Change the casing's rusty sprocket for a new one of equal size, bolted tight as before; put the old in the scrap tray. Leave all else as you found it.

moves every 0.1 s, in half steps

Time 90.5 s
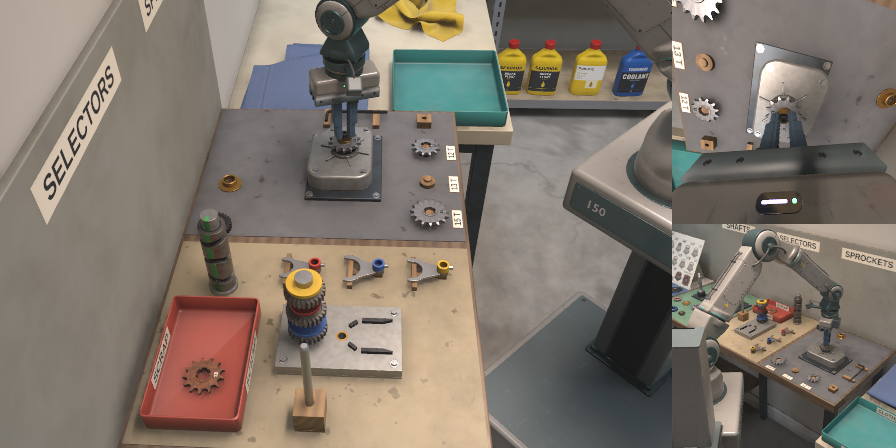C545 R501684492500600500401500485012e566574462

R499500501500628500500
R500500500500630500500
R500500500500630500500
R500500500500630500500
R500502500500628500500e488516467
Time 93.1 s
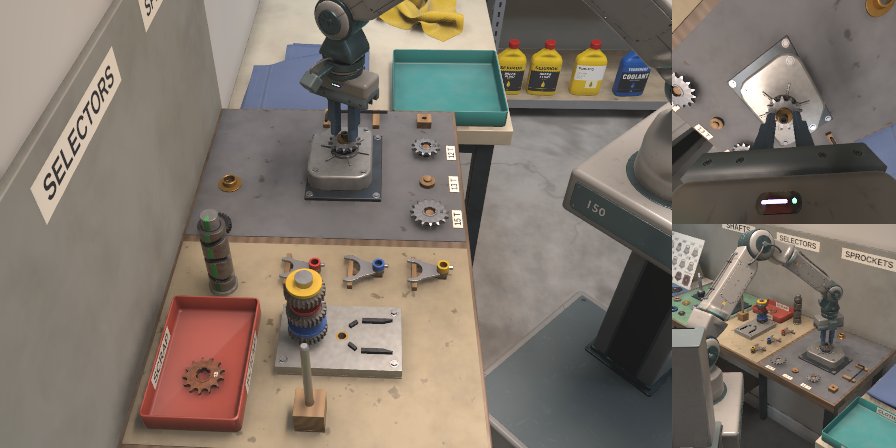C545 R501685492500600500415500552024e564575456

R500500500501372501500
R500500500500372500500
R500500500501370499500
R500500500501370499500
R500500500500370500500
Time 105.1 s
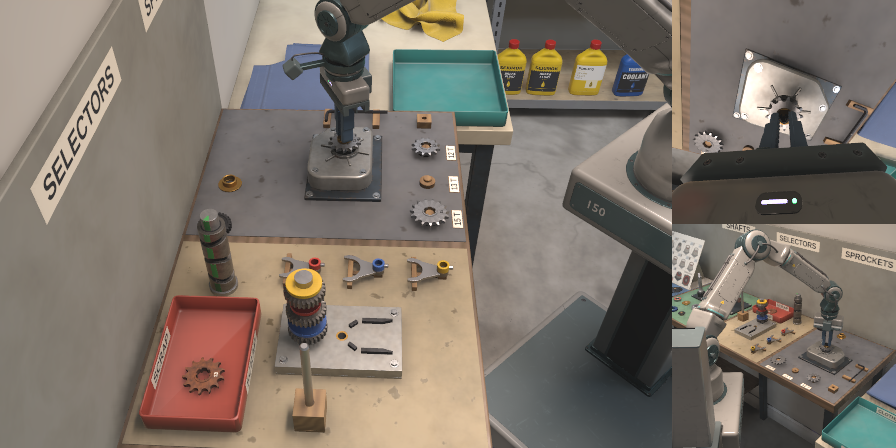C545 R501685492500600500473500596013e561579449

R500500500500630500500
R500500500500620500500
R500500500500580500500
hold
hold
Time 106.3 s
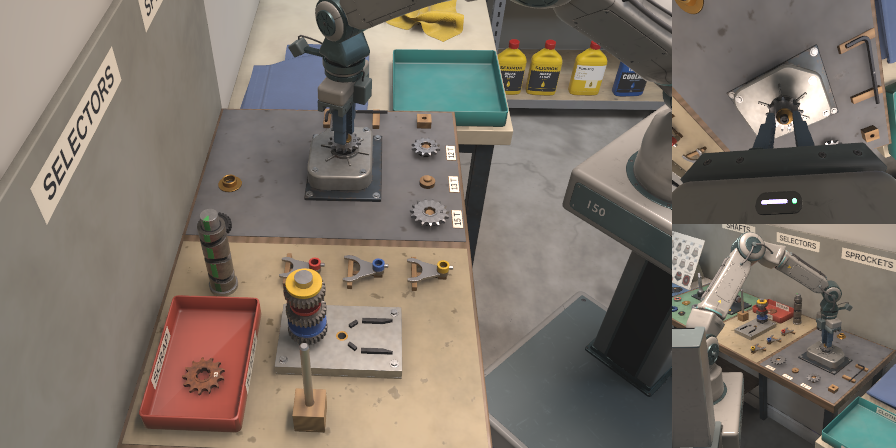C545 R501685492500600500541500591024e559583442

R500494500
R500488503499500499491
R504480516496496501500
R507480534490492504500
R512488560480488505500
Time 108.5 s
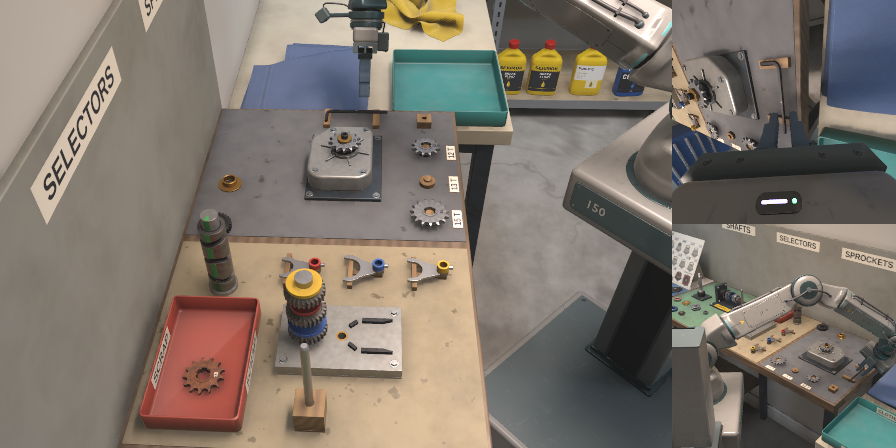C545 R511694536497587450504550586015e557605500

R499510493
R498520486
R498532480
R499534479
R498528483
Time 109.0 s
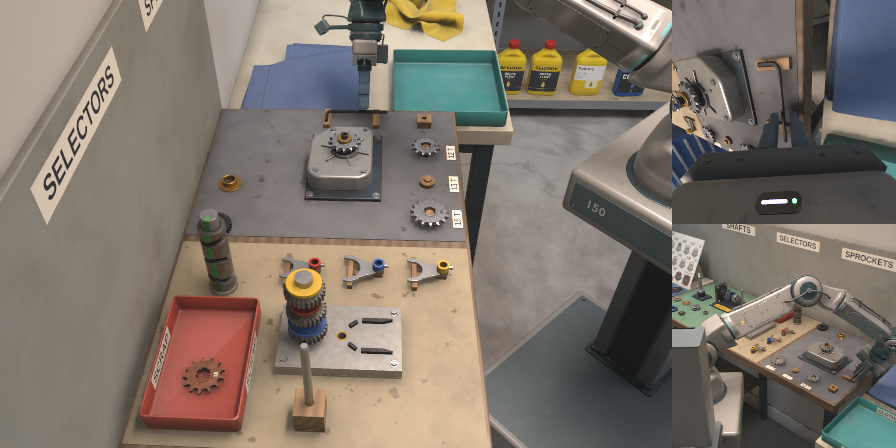C545 R511699533497587450505550586015e556606499

R499516490
hold
R500504497500500500485
hold
hold
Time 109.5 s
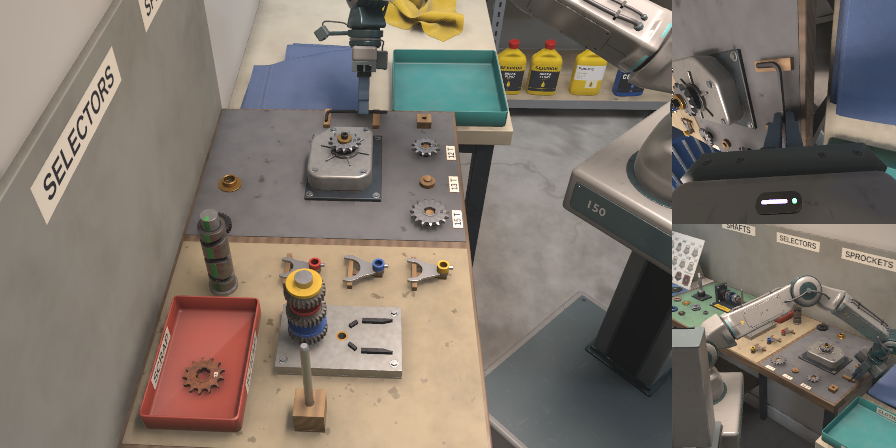C545 R510701531497587450505550587005e556606498

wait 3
R501496499
R501484499503500500500
R500462500514498500500
R500442500527496499500
R499428496541492500500
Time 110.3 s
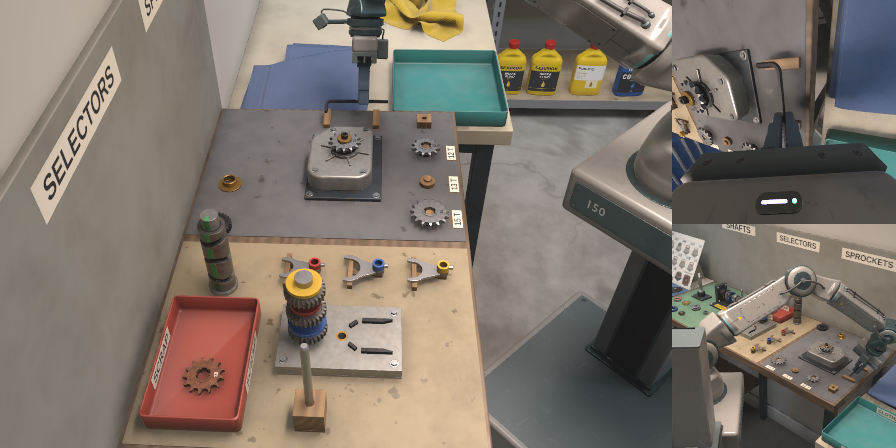C545 R510693531498592461503539592005e556599493

R500426494551490499500
R502430490555488500500
R503438483557488502500
R505446479557488502500
R505450473558488503500
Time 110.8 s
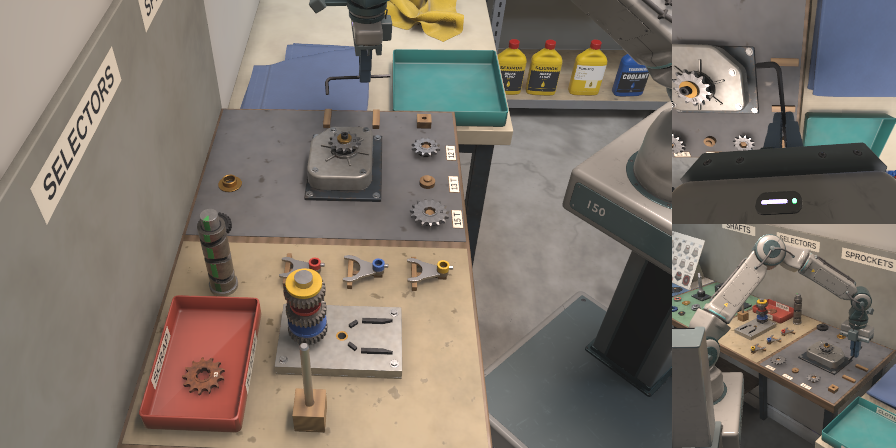C545 R511677528499600507493493599005e560580465

R507458469556488505500
R507466463555488506500
R510474458555488506500
R512480451555486509500
R513486444553482510500
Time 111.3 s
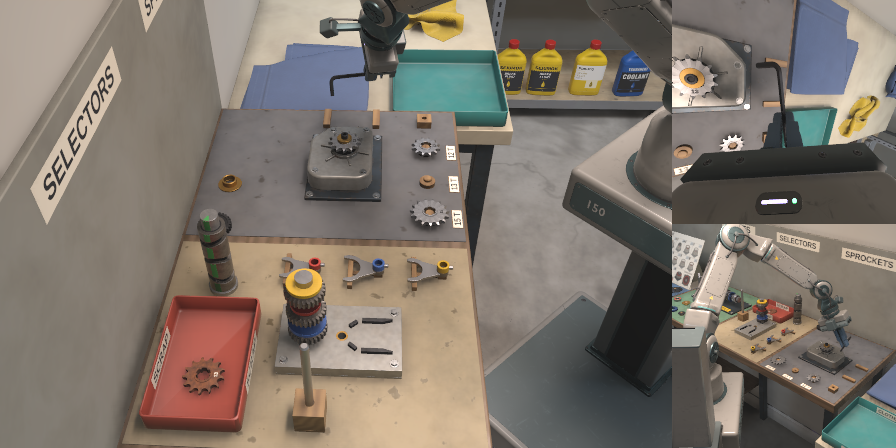C545 R513670518489585551484447584005e568575432

R513492441553480513500
R513500438552478514500
R513504438549476514500
R512510448541474514500
R507514463531476512500
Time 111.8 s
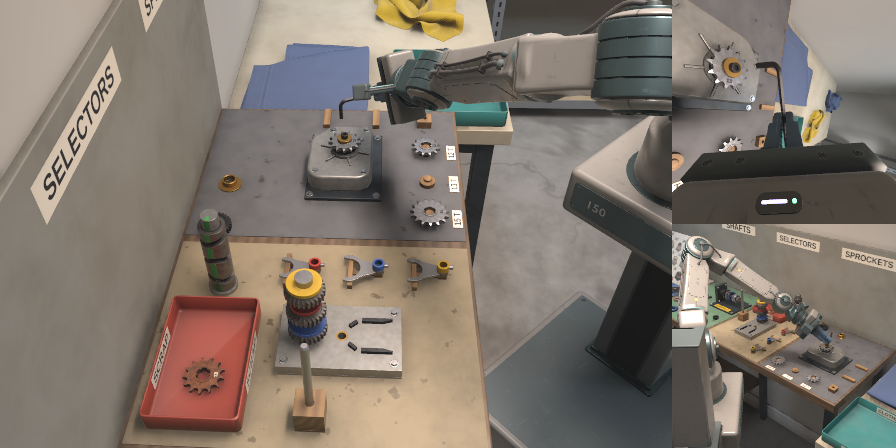C545 R516670503467556576478417552005e576591397

R503516480518484508500
R500514492510492505500
R501508499504496502500
R500504500
hold
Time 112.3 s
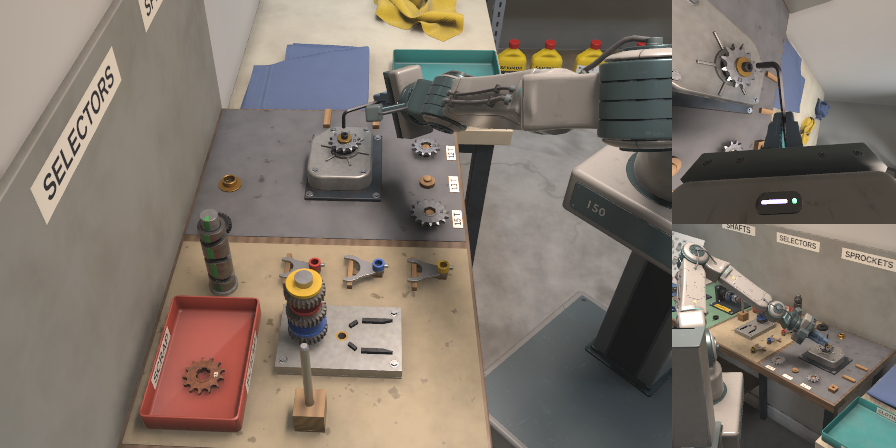C545 R517673502460550577477413544005e578598391

hold
R500504500
R500510500
R501514499
R501514499
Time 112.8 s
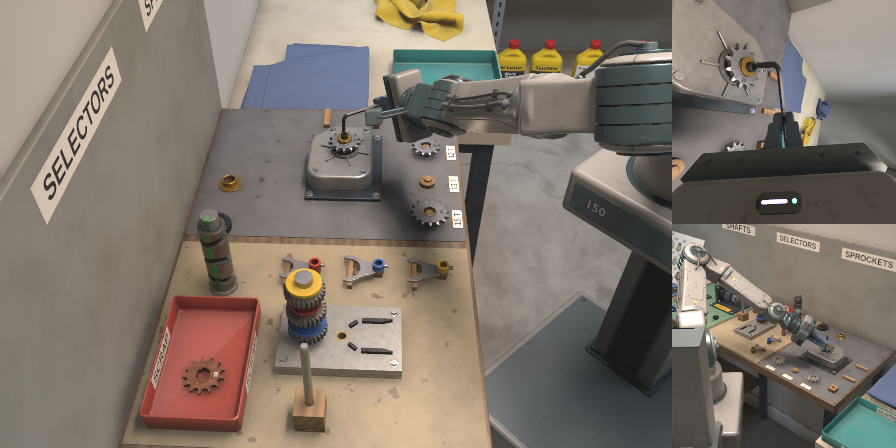C545 R517675501461550577477413544005e577599391

R501510501
R501508501
R500508500
hold
R500506500
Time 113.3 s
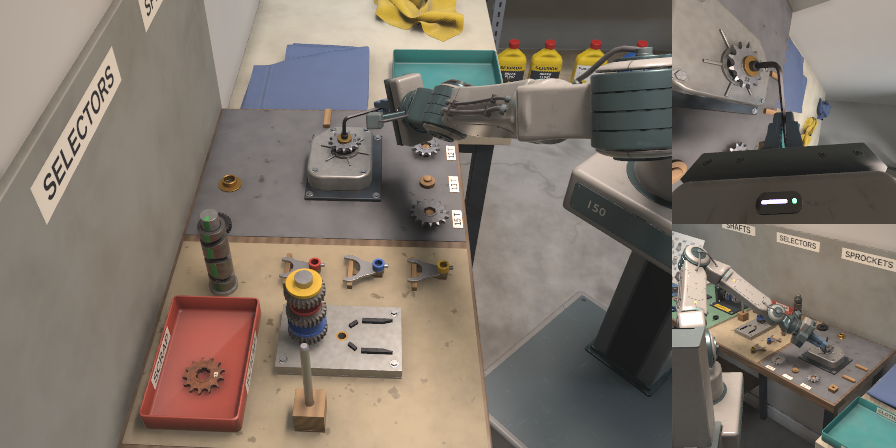C545 R517676502460549577478413544005e576600391

hold
hold
hold
R500500497
R500496497502500496500
hold
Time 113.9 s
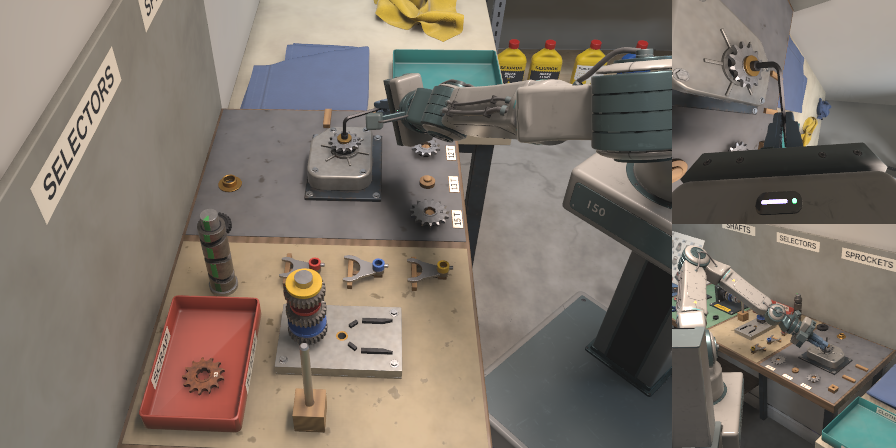C545 R517676501461550578477413544005e576600390

R501500499
R500504500
hold
R500504500
hold
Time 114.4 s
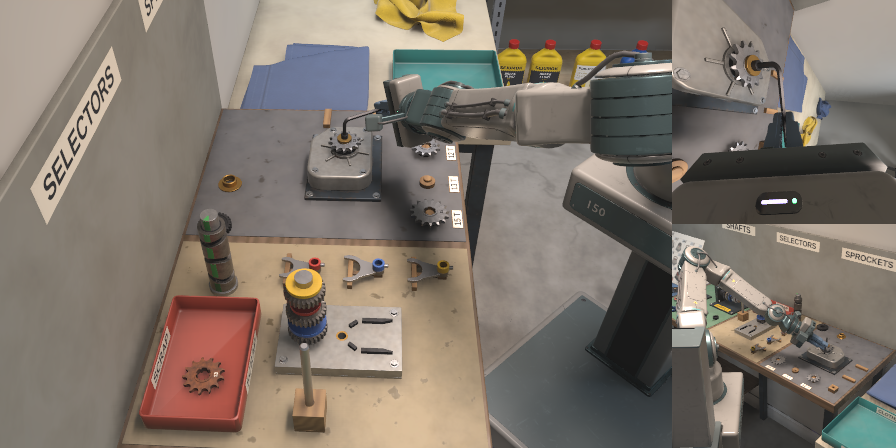C545 R517677501461550578477413544005e576601390

hold
hold
R503500494500506497500
R505502490500516497500
R508502485500526500500
R509500481500532500500
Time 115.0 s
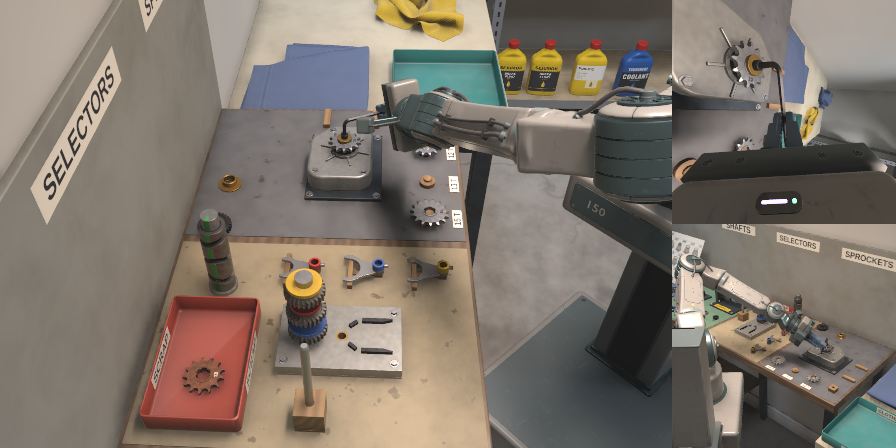C545 R518677500469550581481413546005e578609385

R508500476500536500500
R508500476500536500500
R505502476499536501500
R505502476499536501500e493572493
R504500475499536499500e487574501
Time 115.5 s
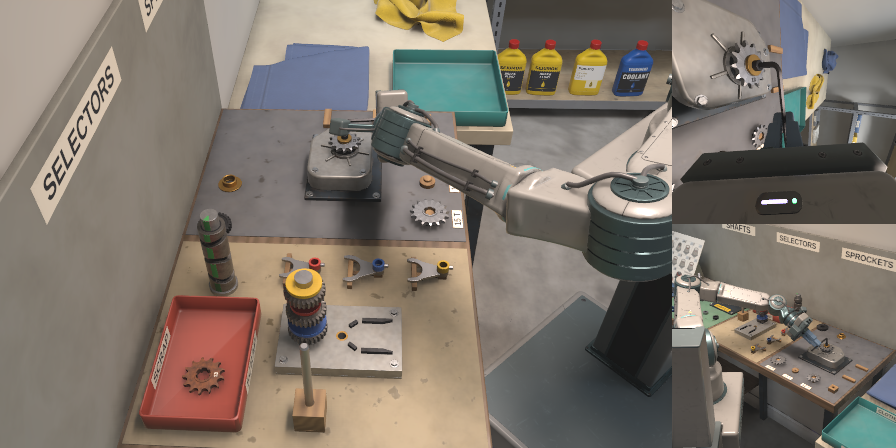C545 R519677494499549587499413549005e578630379

R501500475499536499500e481576506
R501502475499538499500e475568518
R498502474500538500500e471558524
R497500473500538500500e469554529
R495500474499536501500e468546533
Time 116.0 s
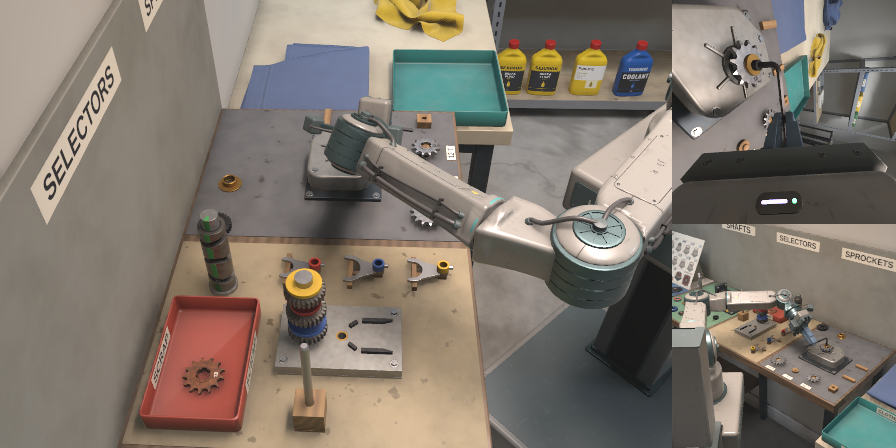C545 R519677488527549583514413547005e572647383

R494502476499532501500e468526533
R495502480499526501500e471504527
R496500484499516501500e484498515
R497500491497504500500
R500500500497488500500
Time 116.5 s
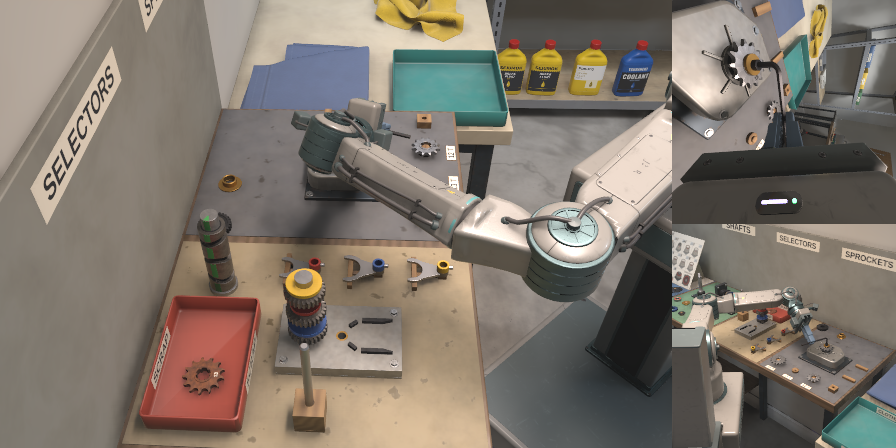C545 R518677486539549578520413544005e567651389

R504500507499476501500
R503500506499478501500
hold
R500496500
R500494500
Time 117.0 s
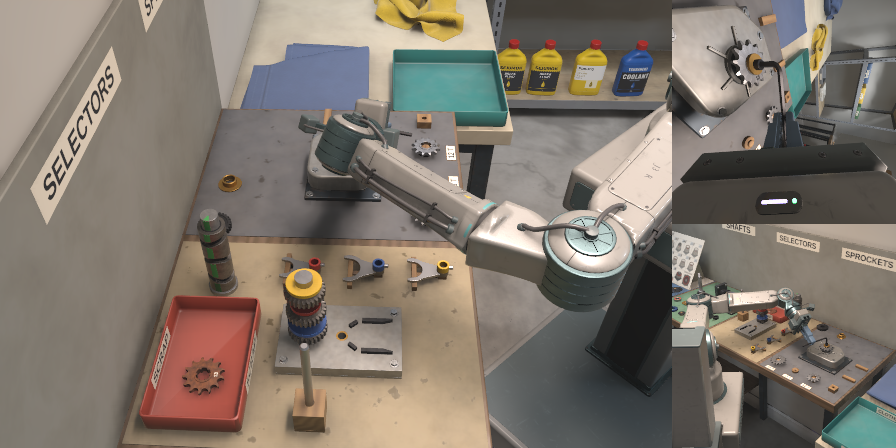C545 R519677487529549582516413547005e571650385

R501492501
R501488501
R501486501
R501486501500500500500
hold
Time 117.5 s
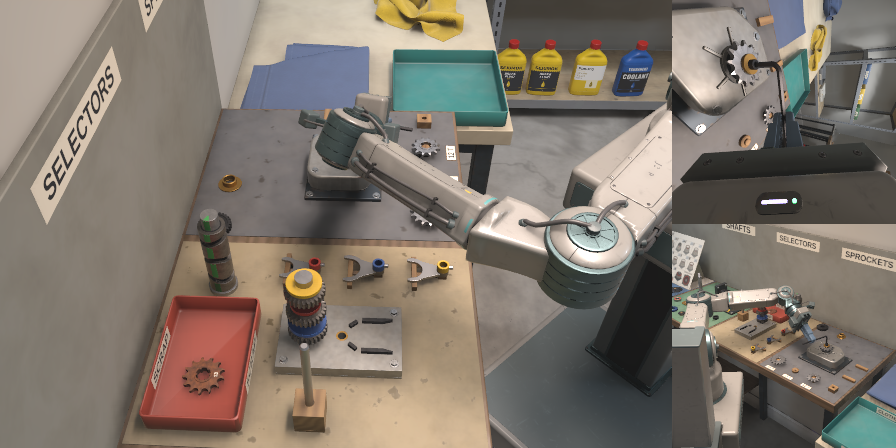C545 R519674487529550582515413547005e571649385

hold
hold
hold
R499492501499500499500
R498482504495498494500
R492466518485496487500
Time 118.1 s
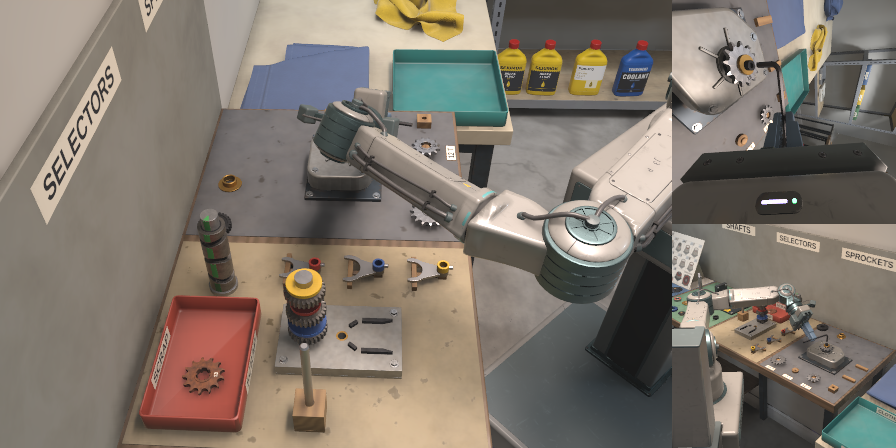C545 R519673488530550581514414548005e570647385

R486456538472494479500
R478456562460494477500
R476464580451494480500
R476476588447496490500
R480490590445500497500
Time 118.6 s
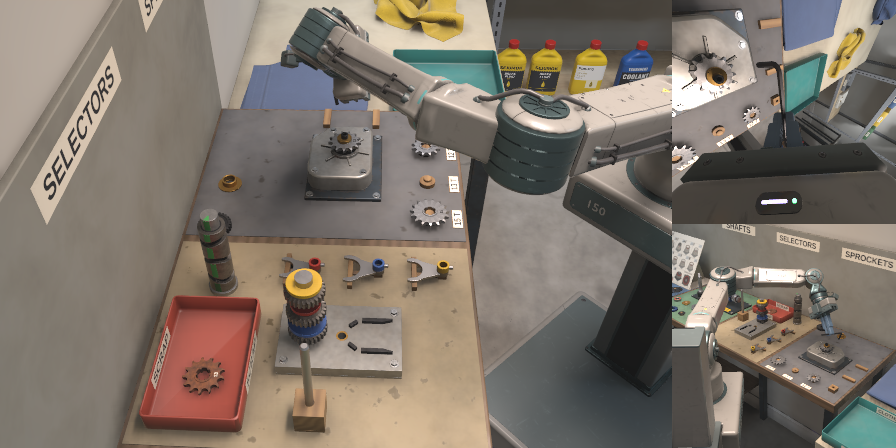C545 R513663505536573558499438579005e555622405

R484504583445504505500
R488516575446506512500
R492526565446508518500e474446634
R494534558444506519500e481460635
R497542549446506521500e489472628
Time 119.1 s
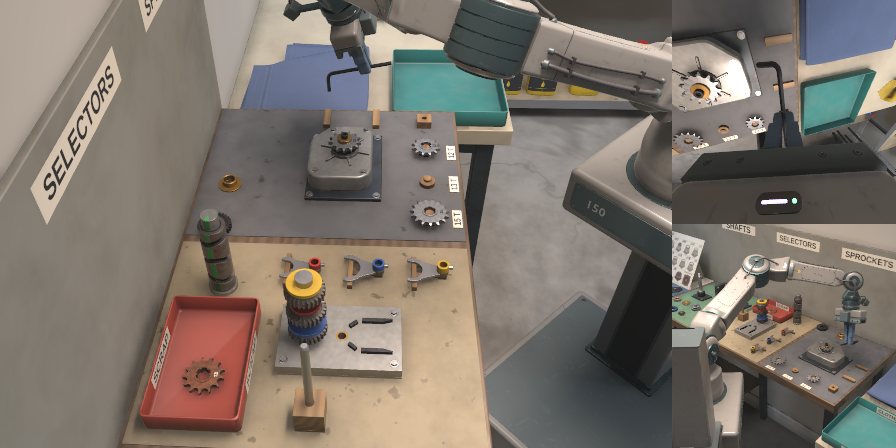C545 R511669522528595515508482598005e547606439

R497548544447504522500
R499554534448504524500
R498558530447504525500
R498568524445502524500
R498576521447500522500
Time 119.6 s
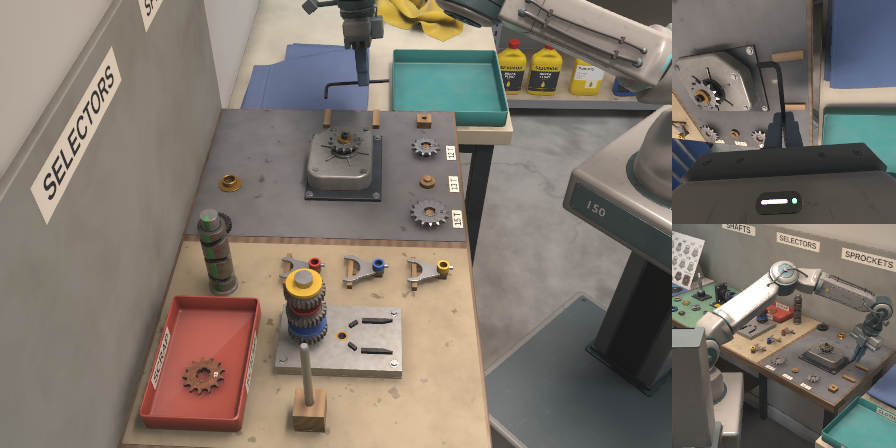C545 R510684530508595469509530595005e547605470

R500578514455498520500
R500570508464498517500
R500548503477500511500e503542547
R499530501
R499512499
